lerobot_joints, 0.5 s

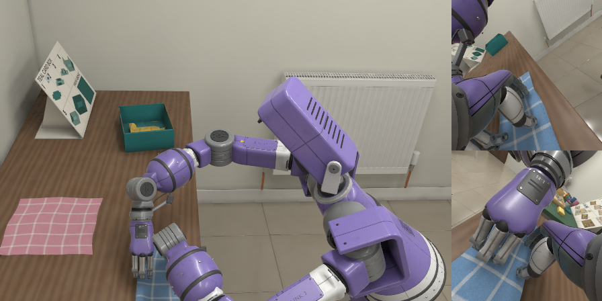R joints 125 23 -97 65 124 -61 -59, 604 -15 28, -1 -1 -100, -2 100 -1, 52, tips 15 13 124, 21 80 126, 4 80 125, -13 81 122. L joints 102 27 -63 92 89 -73 -33, 523 -15 28, 0 -1 -100, -1 100 -1, 52, tips 15 -13 125, 21 -80 126, 4 -81 125, -13 -81 122. Torso joints 276. Base. Camera 520 969 1051, -10 -84 -54, -99 8 6
{"right_j1.pos": 125.2, "right_j2.pos": 23.2, "right_j3.pos": -97.2, "right_j4.pos": 65.5, "right_j5.pos": 123.7, "right_j6.pos": -61.1, "right_j7.pos": -58.6, "right_grip.pos": 54, "right_thumb_x.pos": 14.8, "right_thumb_y.pos": 13.3, "right_thumb_z.pos": 124.3, "right_index_x.pos": 21.0, "right_index_y.pos": 79.9, "right_index_z.pos": 125.5, "right_middle_x.pos": 3.7, "right_middle_y.pos": 80.2, "right_middle_z.pos": 125.4, "right_ring_x.pos": -12.8, "right_ring_y.pos": 80.8, "right_ring_z.pos": 121.6, "left_j1.pos": 102.1, "left_j2.pos": 27.1, "left_j3.pos": -63.4, "left_j4.pos": 91.9, "left_j5.pos": 88.9, "left_j6.pos": -73.3, "left_j7.pos": -32.6, "left_grip.pos": 54, "left_thumb_x.pos": 14.8, "left_thumb_y.pos": -13.4, "left_thumb_z.pos": 124.7, "left_index_x.pos": 21.1, "left_index_y.pos": -80.3, "left_index_z.pos": 125.6, "left_middle_x.pos": 4.0, "left_middle_y.pos": -80.6, "left_middle_z.pos": 125.3, "left_ring_x.pos": -12.7, "left_ring_y.pos": -80.8, "left_ring_z.pos": 121.9, "t1.pos": 275.6, "forward.pos": 0.0, "left.pos": 0.0, "turn_left.pos": 0.0}

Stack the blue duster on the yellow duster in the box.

{"right_j1.pos": 124.0, "right_j2.pos": 22.4, "right_j3.pos": -96.9, "right_j4.pos": 63.7, "right_j5.pos": 123.5, "right_j6.pos": -61.0, "right_j7.pos": -59.9, "right_grip.pos": 54, "right_thumb_x.pos": 14.9, "right_thumb_y.pos": 13.8, "right_thumb_z.pos": 124.3, "right_index_x.pos": 21.0, "right_index_y.pos": 79.9, "right_index_z.pos": 125.5, "right_middle_x.pos": 3.5, "right_middle_y.pos": 80.2, "right_middle_z.pos": 125.3, "right_ring_x.pos": -12.7, "right_ring_y.pos": 80.5, "right_ring_z.pos": 121.5, "left_j1.pos": 101.1, "left_j2.pos": 27.3, "left_j3.pos": -63.7, "left_j4.pos": 91.8, "left_j5.pos": 88.3, "left_j6.pos": -72.6, "left_j7.pos": -33.2, "left_grip.pos": 54, "left_thumb_x.pos": 14.8, "left_thumb_y.pos": -13.3, "left_thumb_z.pos": 124.7, "left_index_x.pos": 21.0, "left_index_y.pos": -80.5, "left_index_z.pos": 125.6, "left_middle_x.pos": 4.0, "left_middle_y.pos": -80.7, "left_middle_z.pos": 125.3, "left_ring_x.pos": -12.7, "left_ring_y.pos": -81.0, "left_ring_z.pos": 122.0, "t1.pos": 275.5, "forward.pos": 0.0, "left.pos": -0.2, "turn_left.pos": 0.0}
